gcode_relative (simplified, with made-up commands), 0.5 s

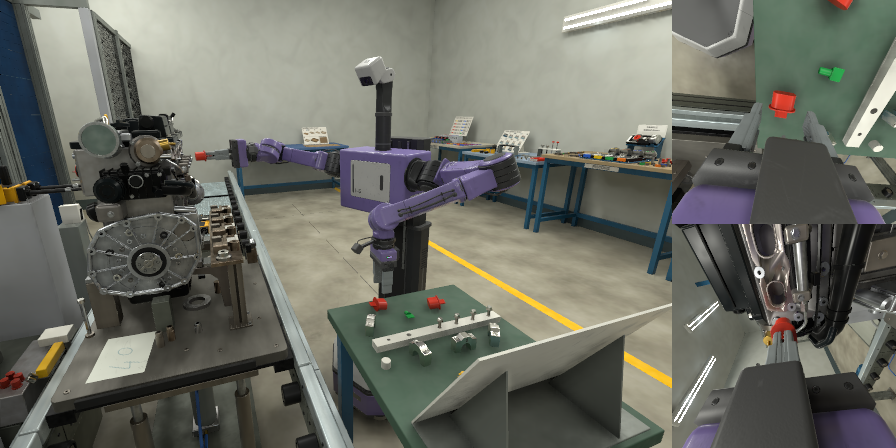R 630 -286 452, 95 -32 -1, -1 0 -100, 3. L 398 284 85, 0 0 -100, 50 87 0, 60. Base. Camera 1169 886 587, -66 -69 -30, -72 70 -2

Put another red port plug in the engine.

T1 G91 G1 X4.7 Y-18.5 Z1.7 A0.0 B0.1 C-2.7 S0.0
